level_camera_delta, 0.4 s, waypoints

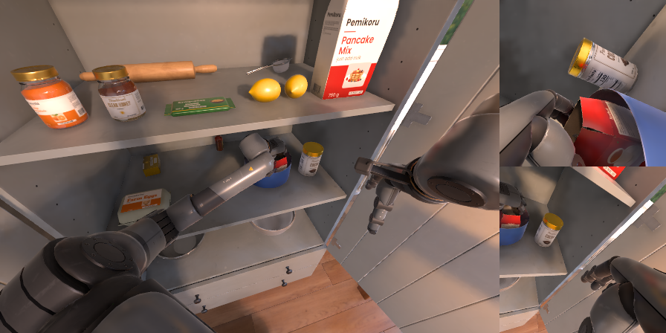R 263 312 238, 0 100 0, 49 0 87, 96, tips 17 -13 122, 29 106 123, 6 107 125, -18 107 121. L 98 470 605, -4 86 51, -82 26 -51, 61, tips 16 -3 124, 27 -80 125, 6 -80 125, -16 -84 121. Camera 551, 0 65 76, 100 0 0

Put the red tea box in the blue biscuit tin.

R500500500 L509519505498499505485t500484500i499509499m500506498r500502500
